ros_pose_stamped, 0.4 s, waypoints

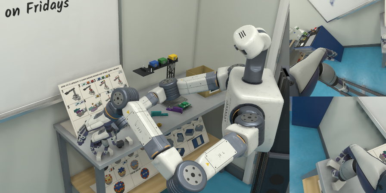R 698 23 36, 4 -2 -100, 100 7 4, 17, tips 15 24 124, 15 68 125, 6 44 74, -10 41 66, -21 40 59. L 599 309 332, 0 0 -100, -100 0 0, 96, tips 15 12 123, 21 -106 124, 4 -106 125, -13 -107 122, -28 -104 102. Base. Camera 287 1218 1039, 14 -86 -48, -99 -16 1
right_pose: {position: {x: 0.6982, y: 0.0234, z: 0.0364}, orientation: {x: 0.681, y: 0.732, z: 0.004, w: 0.021}}
right_gripper: {position: 0.0169}
right_thumb: {thumb_x: 0.0149, thumb_y: 0.0241, thumb_z: 0.1243}
right_index: {index_x: 0.0151, index_y: 0.0679, index_z: 0.1254}
right_middle: {middle_x: 0.0064, middle_y: 0.0440, middle_z: 0.0738}
right_ring: {ring_x: -0.0096, ring_y: 0.0406, ring_z: 0.0661}
right_little: {little_x: -0.0212, little_y: 0.0396, little_z: 0.0594}
left_pose: {position: {x: 0.5988, y: 0.3091, z: 0.3317}, orientation: {x: 0.707, y: -0.707, z: 0.000, w: 0.000}}
left_gripper: {position: 0.0960}
left_thumb: {thumb_x: 0.0151, thumb_y: 0.0120, thumb_z: 0.1231}
left_index: {index_x: 0.0211, index_y: -0.1056, index_z: 0.1242}
left_middle: {middle_x: 0.0040, middle_y: -0.1062, middle_z: 0.1253}
left_ring: {ring_x: -0.0125, ring_y: -0.1069, ring_z: 0.1215}
left_little: {little_x: -0.0281, little_y: -0.1044, little_z: 0.1022}
base: {forward: 0.0000, left: 0.0000, turn_left: 0.000}

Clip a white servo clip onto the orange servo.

right_pose: {position: {x: 0.6984, y: 0.0234, z: 0.0301}, orientation: {x: 0.681, y: 0.732, z: 0.004, w: 0.021}}
right_gripper: {position: 0.0162}
right_thumb: {thumb_x: 0.0149, thumb_y: 0.0248, thumb_z: 0.1242}
right_index: {index_x: 0.0152, index_y: 0.0677, index_z: 0.1253}
right_middle: {middle_x: 0.0064, middle_y: 0.0439, middle_z: 0.0748}
right_ring: {ring_x: -0.0101, ring_y: 0.0401, ring_z: 0.0659}
right_little: {little_x: -0.0214, little_y: 0.0392, little_z: 0.0598}
base: {forward: 0.0001, left: 0.0001, turn_left: 0.000}
